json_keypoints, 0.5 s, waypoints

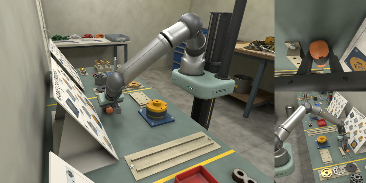R 621 72 17, 3 -59 -81, 100 6 0, 33. Base. Camera 816 794 447, -40 -81 -42, -90 44 2
{"arm": {"points": [616.7, 141.9, 114.4, 594.5, 70.1, 17.3, 646.9, 73.3, 17.2]}, "base": [0.0, 0.0, 0.000]}

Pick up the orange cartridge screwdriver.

{"arm": {"points": [614.0, 143.1, 154.6, 603.6, 76.0, 55.1, 623.7, 77.8, 53.8]}}
